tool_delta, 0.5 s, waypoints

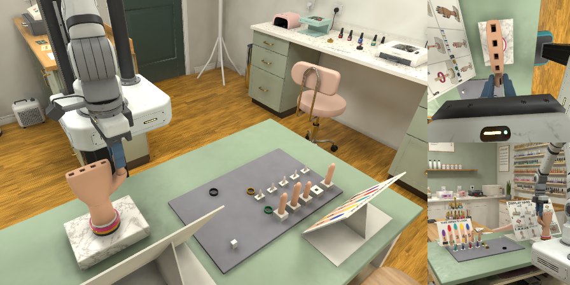R -210 404 503, 0 100 0, -58 0 81, 19. Base. Camera 1478, 0 58 81, 100 0 0

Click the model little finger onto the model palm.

R500500496500500500515 B500500500
